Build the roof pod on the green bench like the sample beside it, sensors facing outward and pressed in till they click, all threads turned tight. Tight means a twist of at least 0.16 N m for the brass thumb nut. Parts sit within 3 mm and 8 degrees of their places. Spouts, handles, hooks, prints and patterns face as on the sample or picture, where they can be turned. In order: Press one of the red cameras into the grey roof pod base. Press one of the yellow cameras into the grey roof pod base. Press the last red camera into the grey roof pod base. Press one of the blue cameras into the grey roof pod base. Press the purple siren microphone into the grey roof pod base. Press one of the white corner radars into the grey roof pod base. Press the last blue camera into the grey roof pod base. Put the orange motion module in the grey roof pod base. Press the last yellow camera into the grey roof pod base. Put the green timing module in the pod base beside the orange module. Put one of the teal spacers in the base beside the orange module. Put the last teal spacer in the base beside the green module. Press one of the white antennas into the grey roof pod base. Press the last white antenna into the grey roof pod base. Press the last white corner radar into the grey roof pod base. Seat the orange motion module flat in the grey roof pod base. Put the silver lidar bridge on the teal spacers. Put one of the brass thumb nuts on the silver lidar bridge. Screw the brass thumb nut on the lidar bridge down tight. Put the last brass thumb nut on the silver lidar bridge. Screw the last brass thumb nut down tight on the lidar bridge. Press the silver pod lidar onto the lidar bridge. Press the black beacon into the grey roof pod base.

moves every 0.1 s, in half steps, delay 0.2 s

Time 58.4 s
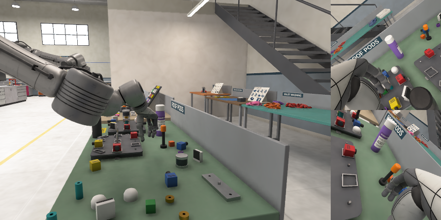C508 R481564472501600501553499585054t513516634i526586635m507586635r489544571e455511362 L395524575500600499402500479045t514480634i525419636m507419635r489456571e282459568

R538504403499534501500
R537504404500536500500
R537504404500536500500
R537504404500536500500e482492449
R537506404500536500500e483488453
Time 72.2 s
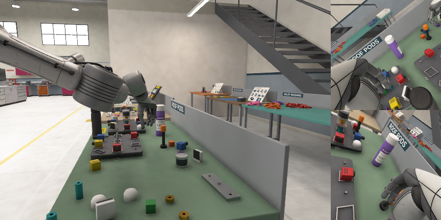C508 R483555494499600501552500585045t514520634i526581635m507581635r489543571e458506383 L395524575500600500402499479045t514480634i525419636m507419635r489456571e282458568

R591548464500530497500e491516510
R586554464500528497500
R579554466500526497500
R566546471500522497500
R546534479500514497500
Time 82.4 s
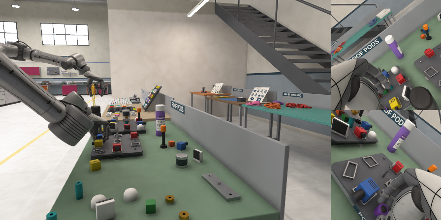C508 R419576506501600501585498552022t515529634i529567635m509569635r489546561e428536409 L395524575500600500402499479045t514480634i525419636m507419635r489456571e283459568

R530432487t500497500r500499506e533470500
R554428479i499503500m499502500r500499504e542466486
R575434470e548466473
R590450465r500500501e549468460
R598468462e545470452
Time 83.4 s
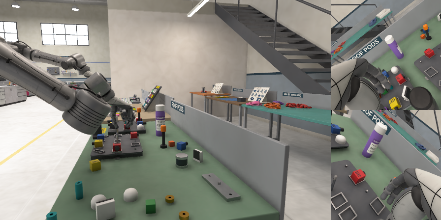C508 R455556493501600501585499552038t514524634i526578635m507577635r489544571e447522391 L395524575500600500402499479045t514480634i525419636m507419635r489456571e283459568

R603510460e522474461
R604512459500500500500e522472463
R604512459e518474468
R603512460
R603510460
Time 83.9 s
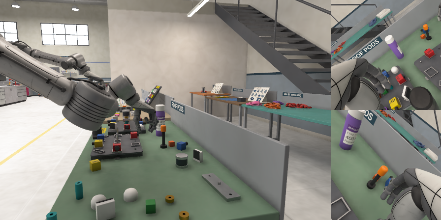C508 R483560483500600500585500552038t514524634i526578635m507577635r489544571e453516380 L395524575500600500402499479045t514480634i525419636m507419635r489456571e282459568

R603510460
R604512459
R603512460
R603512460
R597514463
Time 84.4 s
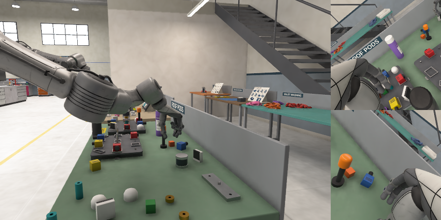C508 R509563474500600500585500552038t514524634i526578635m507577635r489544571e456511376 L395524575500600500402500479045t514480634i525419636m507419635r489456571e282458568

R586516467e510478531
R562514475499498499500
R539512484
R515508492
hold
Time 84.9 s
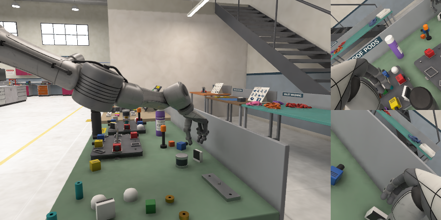C508 R534567465499600500585501553038t514524634i526578635m507577635r489544571e458505382 L395524575500600500402499479045t514480634i525419636m507419635r489456571e282458568

hold
hold
hold
hold
hold
hold
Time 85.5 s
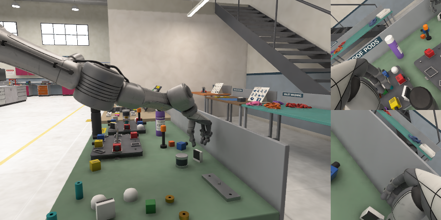C508 R536568465500600500585500553038t514524634i526578635m507577635r489544571e458505382 L395524575500600500402499479045t514480634i525419636m507419635r489456571e282458568

R496516499503502500500t500502500i500498500m500498500
R496532499t501504500i500495500m500496500
R497542497m500496500
R499540499t500503500i500495500m500496500
R499530499t500503500i500495500m500496500
R498516496i500495500m500496500
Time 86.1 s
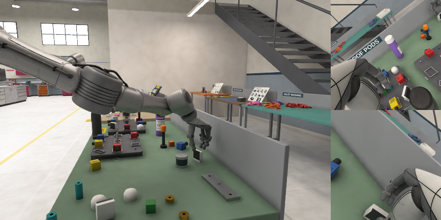C508 R535576465500600501585500552030t515527634i526573635m507573635r489544571e456510385 L395524575500600500402499479045t514480634i525419636m507419635r489456571e282458568

R497506497t500503500i500495500m500496500
Ri500495500m500496500
Rt500503500i500495500m500496500
Rt500503500i500495500m500496500
Rt500503500i500495500m500496500
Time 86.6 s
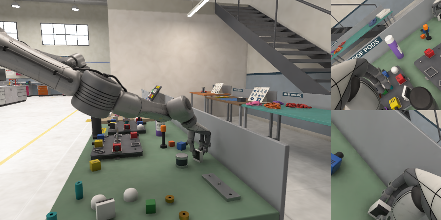C508 R535579465500600501585500552019t515531634i526565635m507567635r489544571e455511386 L395524575500600500402499479045t514480634i525419636m507419635r489456571e282458568

Rt500499500i499500499m500496500
Ri499501499m500498500
Rt501508499i499495499m500498499
Rt502517496i499491498m500496497r500500497
Rt502521493i498489496m499493496
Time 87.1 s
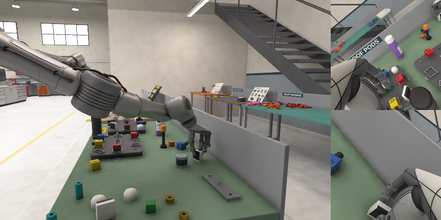C508 R535579465500600501585500552016t515531634i526563635m507563635r489544571e455511386 L395524575500600500402499479045t514480634i525419636m507419635r489456571e282458568

Rt502520493i498489496m499492496r500500497
Rt502520494i498488496m499491497r500500497
Rt502522493i497486496m500490496r500500497
R496486499t502524492i497486495m500489495r500500497
R487476502t502525491r500501497
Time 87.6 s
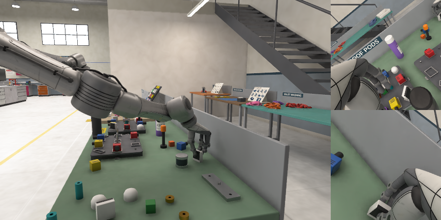C508 R535579465500600501585500552012t516534634i526561636m506562635r489544566e455511386 L395524575500600500402499479045t514480634i525419636m507419635r489456571e282458568

R464468511500496500500t503525491i497486494r500501497
R435464519500492500500t503526491r500501497
R415468526500490500500t503526491
R404474532499488501500t503526491r500501498e497506479
R398478533499488501500t503526491r499502499e496506483
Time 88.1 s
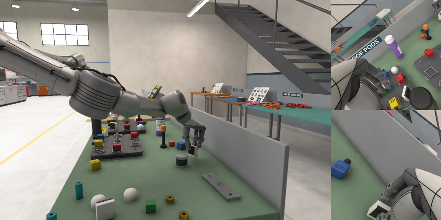C508 R528573468500600501584499555012t516533634i526560636m507562635r489545562e456511380 L395524575500600499402499479045t514480634i525419636m507419635r489456571e282458568

R397478531501488501500t503525491e495510488
R397480526500488503500t503525491e494512489
R396478523499488501500t503525491e494510495
R396476520499488501500t503525491
R395478516500486503500t503525491
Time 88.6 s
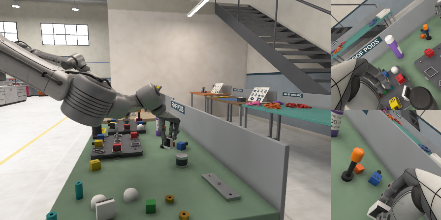C508 R501567476500600501578499563012t516534634i526561636m507562635r488547560e454514374 L395524575500600499402499479045t514480634i525419636m507419635r489456571e282458568

R393480512500486503500t503525491i496486494
R393478509500488500500t503525491
R393480503500488500500t503525491e493512502
R391482499500488503500t503525491e495510503
R392486495500488503500t503525491i498485494
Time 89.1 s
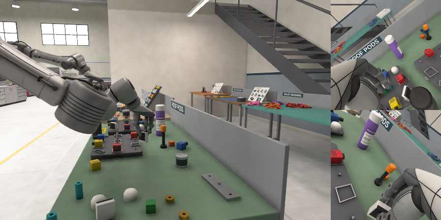C508 R473562480501600501570499571012t516534634i525561636m507562635r488547560e452518372 L395524575500600499402499479045t514480634i525419636m507419635r489456571e282458568

R392492492499488501500t503525491
R390498491499486501500t503525491
R393504488499486501500t503525491
R404518487499488501500t503525491e478528507
R421532489499492501500t503526491e476528506
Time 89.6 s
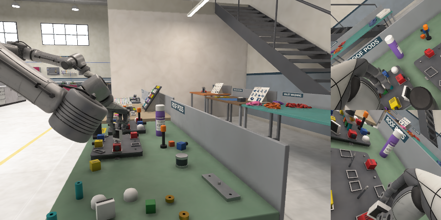C508 R441559479500600501561499580012t516534634i527560636m507562635r488547560e447525373 L395524575500600499402499479045t514480634i525419636m507419635r489456571e283459568

R446532492499494501500t503526491
R467524495t503525491
R487510496t503526491
Rt504526491
Rt504526491
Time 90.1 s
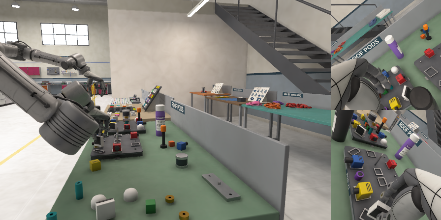C508 R426565477500600500556500583012t516533634i527560636m507562635r488547560e442530373 L395524575500600500402499479045t514480634i525419636m507419635r489456571e283459568

Rt504526491m499490496
Rt504526491
Rt504525491
R500498497
hold
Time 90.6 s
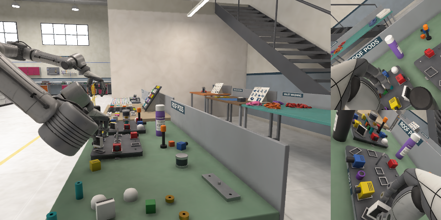C508 R426566477500600500556500583012t516534634i527561636m508562635r488547560e442530373 L395524575500600500402499479045t514480634i525419636m507419635r489456571e283459568

hold
R501510496505506497500
R501522496507514495500
R500522497505510497500
R499516499
R500514497
R500512497
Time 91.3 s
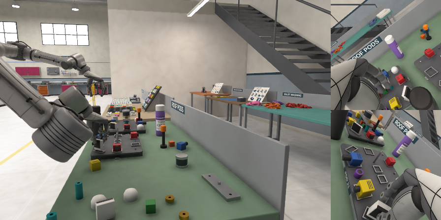C508 R426570477502600503561496579012t516534634i527561636m508562635r488547560e438534372 L395524575500600500402499479045t514480634i525419636m507419635r489456571e283458568

R500506497
Ri496484494
hold
hold
R500502497t506536484i494479490m498484492
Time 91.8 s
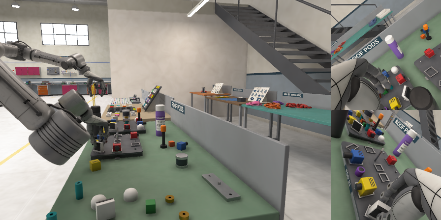C508 R426572477502600504561496579012t516534634i527561636m508562635r488547560e438535371 L395524575500600500402499479045t514480634i525419636m507419635r489456571e283459568

R500504497t507540480i494477488m498482490
R500508497t508543479i492475488m498480490
R500514497t508543479
R500520497t508543479
R500526497
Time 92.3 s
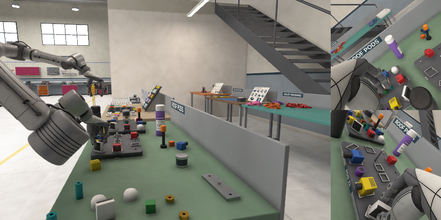C508 R426572477502600504561496579011t516534634i526560636m507562635r488547560e438535371 L395524575500600500402500479045t514480634i525419636m507419635r489456571e283459568

R501530496t506543478i493477489m500480488
R501536496t506543479e494506497
R501536496t506543479m500480489e494506497
Rt506544479e493510496
Rt506544479
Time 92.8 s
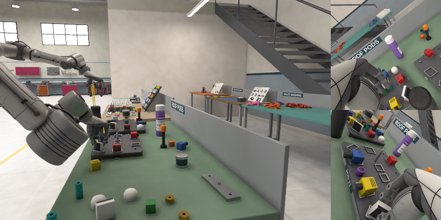C508 R426573477502600505560495579010t516533634i528559636m504560634r488547560e438535371 L395524575500600500402500479045t514480634i525419636m507419635r489456571e283459568

Rt506544479
R498534496t506544479i493478490
R498524496t506544479
R500512494t506544479
R500502494t506543479i496477489
R500494494t506543479
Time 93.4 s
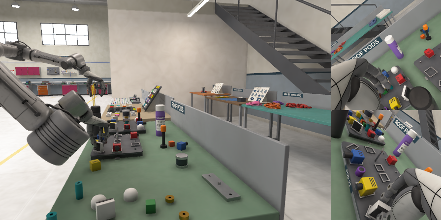C508 R426573477502600504561496579011t516533634i524560636m507561635r488547560e438535371 L395524575500600500402500479045t514480634i525419636m507419635r489456571e283459568

R500494494t506543479
Rt506543479
Rt506543479
R500494497t506543479
Rt504533487i497481492m498484492
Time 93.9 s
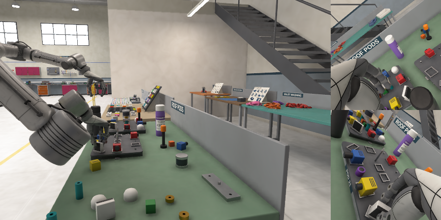C508 R426572477502600504561496579011t516534634i525560636m507561635r488547560e438535371 L395524576500600500402499479045t514480634i525419636m507419635r489456571e283459568

R500496497t501512497i499494498m499494498
R500498497t500499500i499500500m501500500
Ri499501500m501501500
Ri499501499m501501499
Rt500500499i499501499
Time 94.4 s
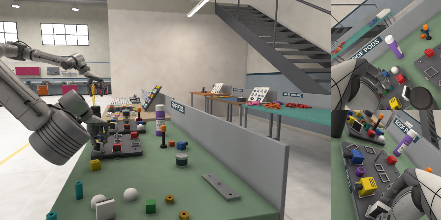C508 R426572477502600504561496579015t515531634i525562637m507563636r488547560e438535371 L395524575500600500402500479045t514480634i525419636m507419635r489456571e283459568

R500496497501498501500t500498499i499502499m500502499
R500486497t499495500i499508500m500507500r500499503
R501472496t499494500i500510500m500509500r501497507
R511452491t500497500i501508500m500506500r501497507e523474504
R526434483t500501500i501503500r500498506e535460497
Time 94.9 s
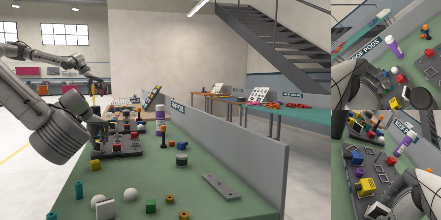C508 R426570477501600504560496580024t515528634i524568636m507568635r489546562e438535371 L395524575500600500402499479045t514480634i525419636m507419635r489456571e283459568

R552436469t500503500r500500504e538452472
R574448456r500500503e535448451
R584456449499502499500e535442440
R582456447
R581456446499500501500
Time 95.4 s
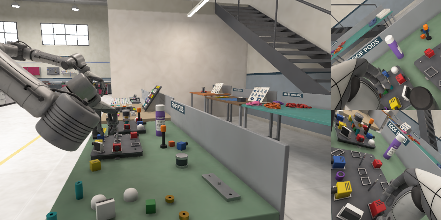C508 R442555468502600504560496580028t515528634i525573636m507572635r489544571e448521361 L395524575500600499402499479045t514480634i525419636m507419635r489456571e283459568

R579456442
R577456440
R574456438
R573456434
R570456431497502500500e502426438
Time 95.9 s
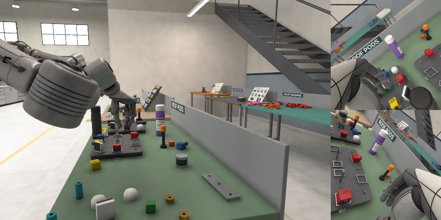C508 R463543453501600503560497580028t515529634i525573636m507572635r489543571e453505343 L395524575500600499402499479045t514480634i525419636m507419635r489456571e283459568

R568456430
R565458427
R562458424
R559458422
R558462420
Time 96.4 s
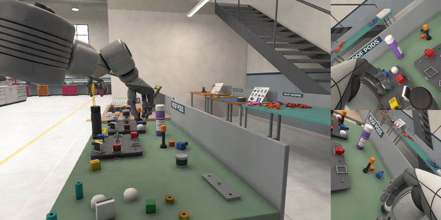C508 R480533436501600502561498579028t515529634i525573636m507572635r489543571e452489328 L395524575500600500402499479045t514480634i525419636m507419635r489456571e283458568

R555466418499500501500
R551472419
R546480428
R534492447
R521498468
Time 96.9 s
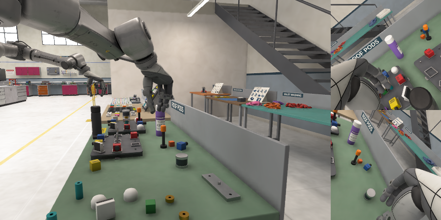C508 R496524414500600501561499579028t515529634i525573636m507572635r489543571e443469312 L395524575500600500402499479045t514480634i525419636m507419635r489456571e283459568

R508500485
R500498494499502499500
hold
hold
hold
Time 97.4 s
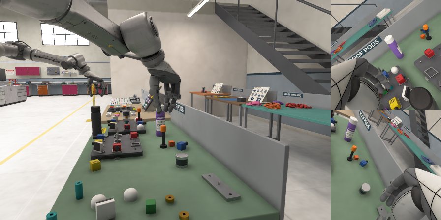C508 R499524409500600501561499579028t515529634i525573636m507572635r489543571e442466310 L395524575499600500402499479045t514480634i525419636m507419635r489456571e283459568

hold
R497500500
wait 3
B500502498
B501508490
B502517479
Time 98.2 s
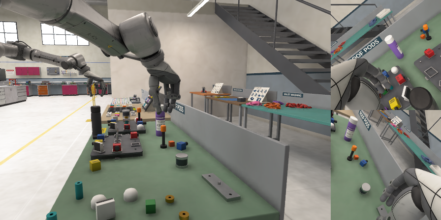C508 R499524409500600501561499579028t515529634i525573636m507572635r489543571e442467310 L395524575499600500402499479045t514480634i525419636m507419635r489456571e283459568

B503525468
B505533458
B507541449
B508548441
B508552434
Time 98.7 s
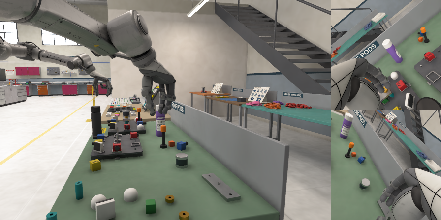C508 R492524401500600501570499572028t515529634i525573636m507572635r489543571e422467310 L408524577499600500400499490045t514480634i525419636m507419635r489456571e298459586

B509556428
B511560424
B511562421
B511562420
B511561422
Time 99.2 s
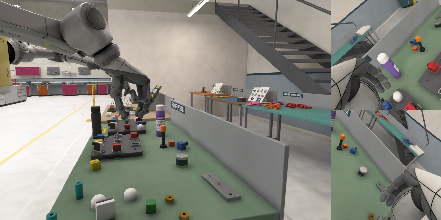C508 R476524387500600501584499553028t515529634i525573636m507572635r489543571e389467314 L434524578499600500401499514045t514480634i525419636m507419635r489456571e326459610

B511560424
B510557428
B509552433
B508547440
B506541448
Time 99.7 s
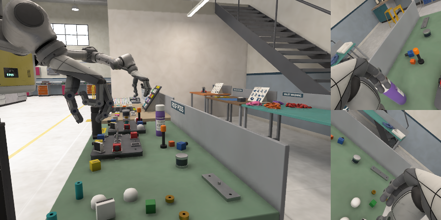C508 R452524376501600500596499527028t515529634i525573636m507572635r489543571e347467330 L467524571499600500409499542045t514480634i525419636m507419635r489456571e372459632

B505533458
B504525468
B502517478
B501508489
hold
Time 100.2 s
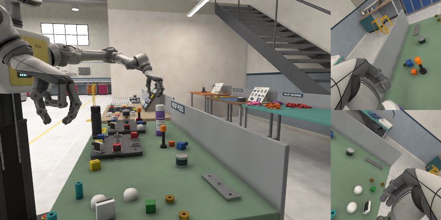C508 R435524372501600500600499508028t515529634i525573636m507572635r489543571e322467348 L486524561499600500419499558045t514480634i525419636m507419635r489456571e406459639

hold
hold
hold
hold
L505498491t500501500i500498500m500498500
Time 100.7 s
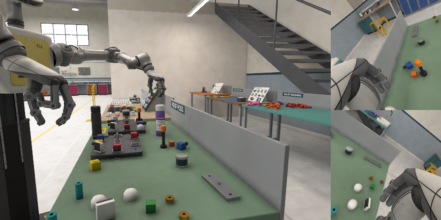C508 R433524371501600500600499507028t515529634i525573636m507572635r489543571e322467348 L487524559499600500419499559045t514480634i525419636m507419635r489456571e407459638

L511500475500502500500t499504500i500495500m500495500
L523510453500506500500
L535522437500508500500
L543536425500508500500
L544546421500508497500
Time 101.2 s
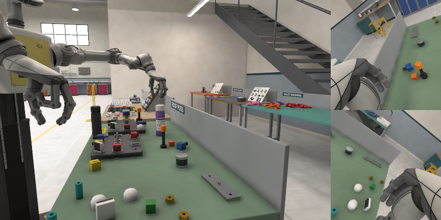C508 R433524372501600500600499507028t515529634i525573636m507572635r489543571e322467348 L491526553499600500421499561053t513483634i525415636m507415635r489456571e415465633

L541552421500508497500
L540554423499508499500
L540558423499508499500
L540562426500508497500
L541564427500508497500
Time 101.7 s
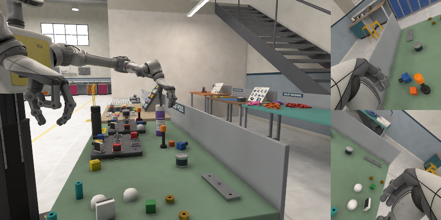C508 R434524372501600500600499507028t515529634i525573636m507572635r489543571e322467348 L502538534499600500425499567053t513484634i525414636m507414635r489456571e428478619

L540564428500508497500
L537566431500506497500e535542413
L536570433500506497500
L534568441499506499500
L527564452499506499500
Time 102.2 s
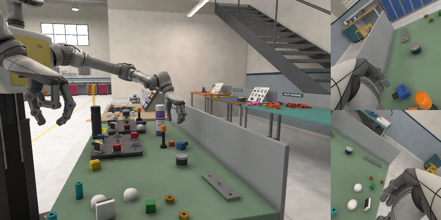C508 R434524372501600500600499507028t515529634i525573636m507572635r489543571e322466348 L514555514499600501431499572053t513484634i525414636m507414635r489456571e439491598

L518546468
L509530484
L503514497500500497500
hold
hold
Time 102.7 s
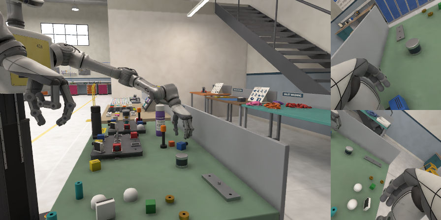C508 R434524371501600500600499507028t515529634i525573636m507572635r489543571e322466348 L520571502499600500434499575053t513484634i525414636m507414635r489456571e442500581

hold
L499512501t501497500i500502500m500502500
L499526501t501494500i500505500m500505500
L497536503499500499500t501494500i500505500m500505500
L497538503t501495500i500506500m500505500
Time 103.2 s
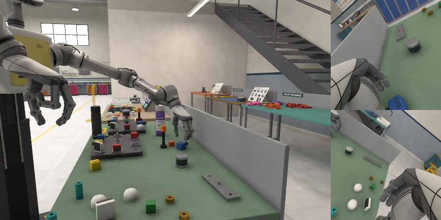C508 R434524371501600500600499507028t515529634i525573636m507572635r489543571e322466348 L521572502500600500434499575052t513483634i525415636m507415635r489456571e442500580

L497532503t501496500i500507500m500505500
L497518500t501496500i500507500m500505500
L497508500t501496500i500507500m500505500
Lt501496500i500507500m500505500
Lt500501500i500502499m500505500
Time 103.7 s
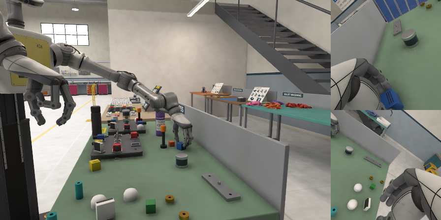C508 R434524371501600500600499507028t515529634i525573636m507572635r489543571e322466348 L521580502500600500434500575035t514476634i525425636m507423635r489456571e441505578

Lt500499500i500504499m500501500
Lt501489498i499507498m500503498r500500499
Lt502480495i499511497m500507497r500500497
Lt503474493i498513496m500510496
L497498503t502476493i498514496r500500497
Lt502476493r500500497
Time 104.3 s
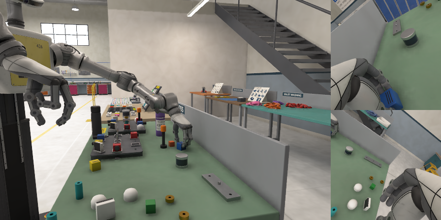C508 R434524371501600500600499507028t515529634i525573636m507572635r489543571e322466348 L521581502500600500434500575030t514474634i526428636m507427635r489456570e441505577

Lt502476493r500500497
Lt502476493r500499497
Lt502476493r500499497
L499496501t503474492i498515496m499511496r500499497
L497486503t503472491i498516495m499512495r500499497
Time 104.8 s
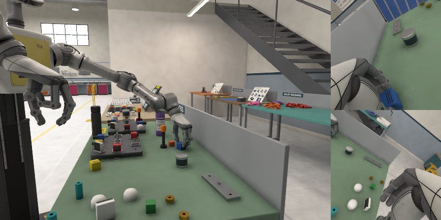C508 R434524371501600500600499507028t515529634i525573636m507572635r489543571e322466348 L521581502500600500434500575029t515473634i526429636m507428635r489456565e441505577

L495472503t503471491m499513495
L489448501500502500500t503471491i497517495r500499498
L482424500500506500500t503471490r500499499e510458528
L475408501500508500500t503471490e509448535
L466404502500508500500t503471491e508450536
